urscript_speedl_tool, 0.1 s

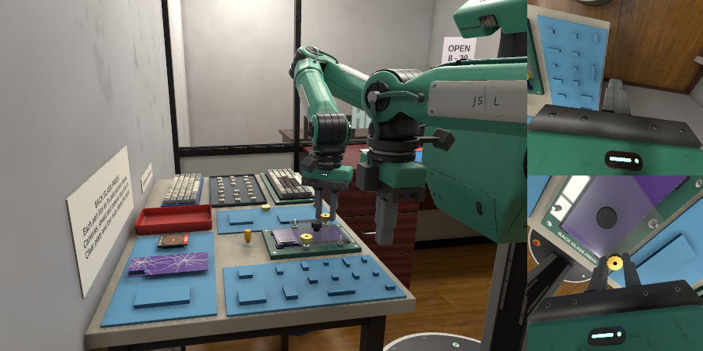R 146 332 819, 0 100 -1, -90 0 44, 23. L 180 240 505, -1 100 0, 16 0 -99, 0. Base. Camera 377, 0 27 96, 100 1 0

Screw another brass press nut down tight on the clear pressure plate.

speedl(in_tool([0.000, 0.000, 0.000, 0.00, 0.01, 2.13]), a=5) # right
rq_move(219) # right
speedl(in_tool([0.000, 0.000, 0.000, 0.00, 0.00, 0.00]), a=5) # left
rq_move(254) # left
set_base([0.000, 0.000, 0.00])
